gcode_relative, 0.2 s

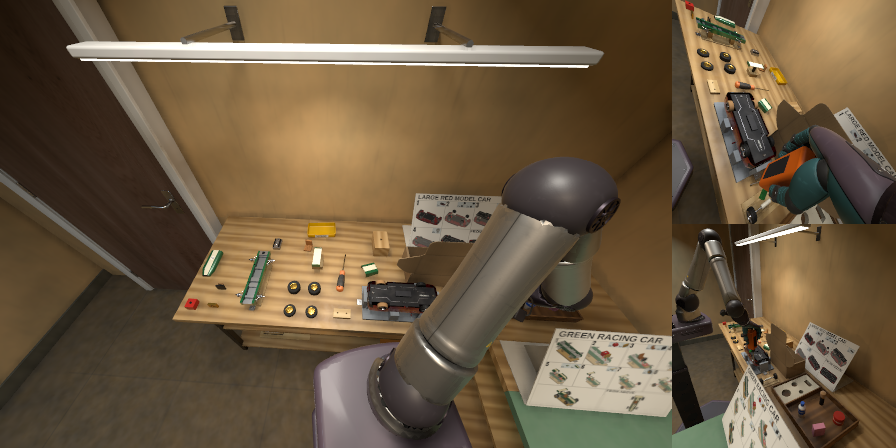R 259 -317 270, -1 -1 -100, 91 42 -2, 36, tips 14 21 125, 20 71 126, 4 72 125, -13 71 122, -28 67 109. Base. Camera 19 140 926, 67 -10 -73, -15 -99 0

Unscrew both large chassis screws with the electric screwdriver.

G91 G1 X36.6 Y18.0 Z5.2 A0.1 B0.5 C7.6 S20.9
